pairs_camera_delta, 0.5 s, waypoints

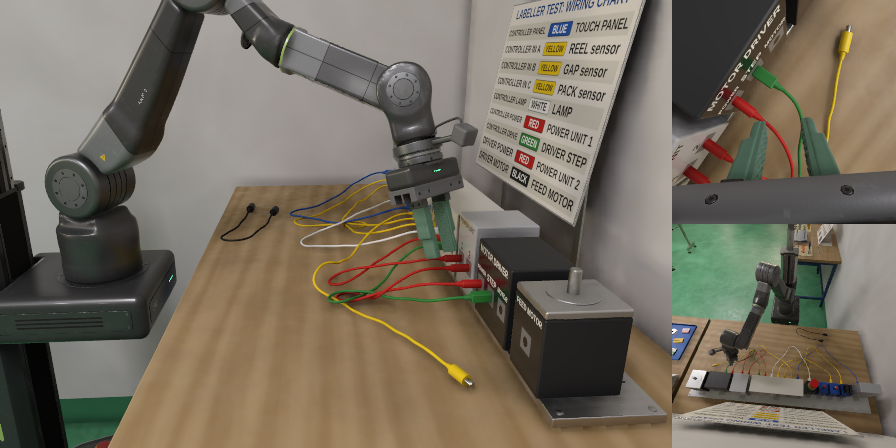R 149 32 775, 23 97 6, -73 21 -65, 30. Base. Camera 1242, -1 -95 -30

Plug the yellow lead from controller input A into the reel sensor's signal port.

position x=-4 y=+70 z=-81 rotation rx=-0.6 ry=+14.7 rz=+4.5 | base forward=+0 left=+0 turn_left=+0.0
